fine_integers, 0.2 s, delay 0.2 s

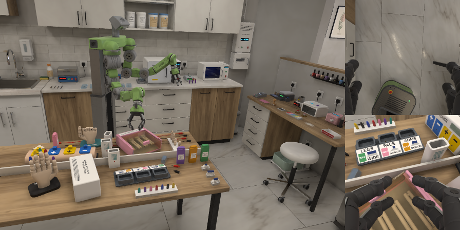R 439 -659 182, 16 -68 -72, -97 -23 0, 29, tips 19 -22 147, 18 22 147, -18 23 146, -18 -22 147. L 543 282 260, 27 2 -96, 45 -89 10, 126, tips 18 74 147, 18 -74 147, -18 -74 147, -18 74 147. Base. Camera 900 -1954 836, -16 91 -38, 98 19 5
43875,-65949,18212,20021,-15743,8047,2860,1865,-2248,14660,1842,2211,14681,-1842,2271,14641,-1842,-2228,14659,54274,28241,26043,29852,7272,4110,12610,1843,7400,14657,1842,-7408,14653,-1842,-7408,14653,-1842,7408,14653,0,0,0

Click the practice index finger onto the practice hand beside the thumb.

43788,-65859,18313,20023,-15742,8070,2890,1866,-2299,14652,1842,2166,14663,-1842,2300,14692,-1842,-2197,14672,54204,28339,26060,29855,7271,4122,12610,1843,7401,14657,1842,-7409,14653,-1842,-7409,14653,-1842,7408,14653,6982,3621,1828
